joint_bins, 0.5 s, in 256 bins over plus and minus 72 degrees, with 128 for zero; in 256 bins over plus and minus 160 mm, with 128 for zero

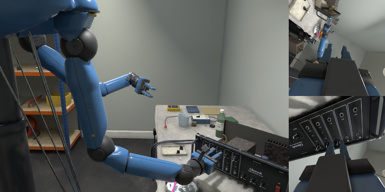R joints 42 2 75 104 -44 78, 560 -449 863, 100 0 -1, 0 99 13, 21. L joints 0 36 62 82 -101 24, 606 3 1038, -17 -97 -17, 27 -21 94, 34. Torso joints 673. Base. Camera -277 -909 1393, 65 71 -28, 74 -67 0

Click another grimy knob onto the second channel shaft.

136 120 146 106 114 139 76 128 128 128 128 128 128 93 128 128 128 128
